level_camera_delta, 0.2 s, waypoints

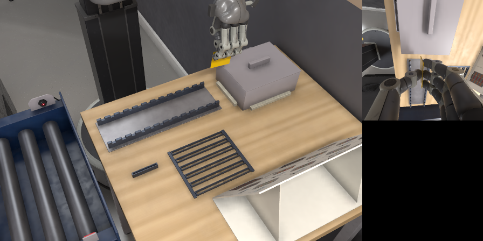R 123 696 893, -5 99 -16, 46 -12 -88, 0, tips 0 -12 175, 30 8 178, 0 8 178, -30 8 178. Base. Camera 1714, -1 75 66, 100 1 0

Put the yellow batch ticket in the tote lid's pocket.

R538498553499500502500t500511495i500494498m500494498r500494498 B500500500
